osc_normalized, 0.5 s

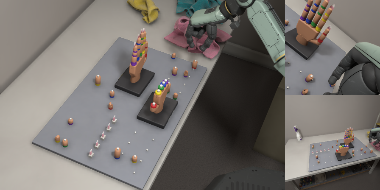R 418 -248 145, 0 1 -100, 97 -23 0, 9, tips 20 36 148, 21 75 150, 8 52 89, -13 48 79. Base. Camera 523 1120 1154, 3 -73 -69, -98 -14 10

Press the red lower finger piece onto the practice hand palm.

[-0.050, -0.170, -0.237, -0.001, 0.002, -0.041, 0.78, -0.001, -0.021, 0.005, -0.005, 0.033, -0.001, 0.000, 0.000, 0.000, 0.000, 0.000, 0.000, 0.000, 0.000, 0.000]
